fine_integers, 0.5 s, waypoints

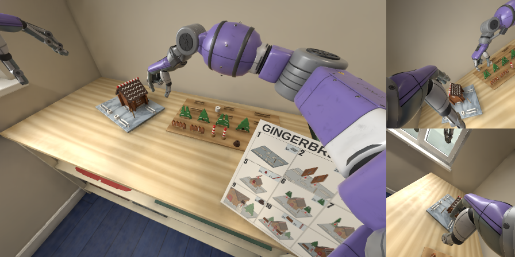R 648 -124 229, 7 10 -99, 78 62 12, 29, tips 15 18 125, 15 79 125, 6 44 75, -10 41 66. L 650 151 374, 17 -20 -97, -63 74 -26, 96, tips 15 12 123, 21 -106 124, 4 -106 125, -13 -107 122. Base. Camera 161 -34 513, 64 -30 -71, -43 -91 0
64841,-12356,22931,13518,28083,1927,2860,1497,1768,12458,1522,7887,12539,598,4368,7461,-999,4062,6592,65032,15076,37414,-10455,28438,-3792,9600,1508,1201,12308,2107,-10570,12422,399,-10625,12529,-1252,-10685,12157,0,0,0

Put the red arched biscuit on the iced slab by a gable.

59114,-22594,20102,18435,25278,1440,1781,1490,2309,12411,1537,6790,12543,598,4366,7359,-1001,4061,6601,64995,14988,37415,-10509,28396,-3729,9600,1508,1201,12308,2107,-10570,12422,399,-10625,12529,-1252,-10685,12157,-18,-37,3
